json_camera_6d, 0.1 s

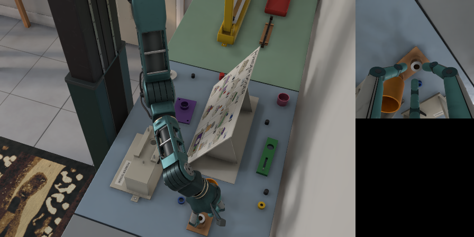R 73 290 1151, 0 62 79, -100 -2 1, 39, tips 0 -28 152, 24 14 153, -24 14 153. Base. Camera 1159, 0 -62 -78
{"arm": {"position": [0.073, 0.290, 1.151], "rotation": [-0.017, 0.787, -0.617, -1.000, -0.015, 0.009], "gripper": 0.039, "thumb": [0.000, -0.028, 0.152], "index": [0.024, 0.014, 0.153], "middle": [-0.024, 0.014, 0.153]}, "base": [0.000, 0.000, 0.000]}

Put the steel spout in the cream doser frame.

{"arm": {"position": [0.071, 0.301, 1.161], "rotation": [-0.026, 0.782, -0.623, -1.000, -0.022, 0.014], "gripper": 0.036, "thumb": [0.000, -0.026, 0.152], "index": [0.021, 0.012, 0.153], "middle": [-0.021, 0.012, 0.153]}, "base": [0.000, 0.000, 0.000]}
